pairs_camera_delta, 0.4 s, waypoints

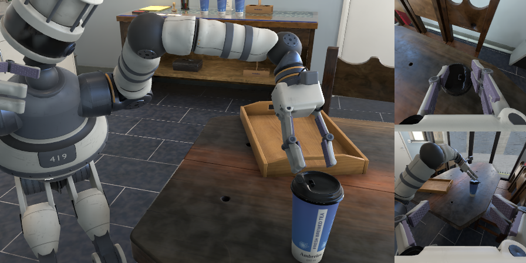R -276 -78 613, 93 17 32, 22 44 -87, 120. L 208 49 652, 14 93 -34, -99 11 -11, 48. Camera 551, -1 -90 -43

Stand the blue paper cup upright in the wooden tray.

R: position x=+0 y=+0 z=+0 | L: position x=+13 y=-1 z=+7 rotation rx=-2.8 ry=+1.4 rz=-2.6 grip=+56
